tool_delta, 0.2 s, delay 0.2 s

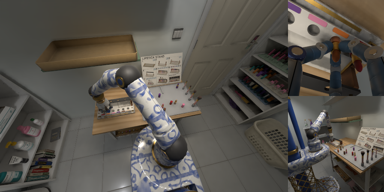R -305 707 378, -3 100 2, -98 -2 -20, 10, tips 0 -14 146, 12 7 146, -11 5 147. Base. Head -11 54. Camera 771, 0 80 59, 100 0 0

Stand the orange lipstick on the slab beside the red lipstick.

R500500500500500500507t500496500i503501500m497502500 B500500500 E500500
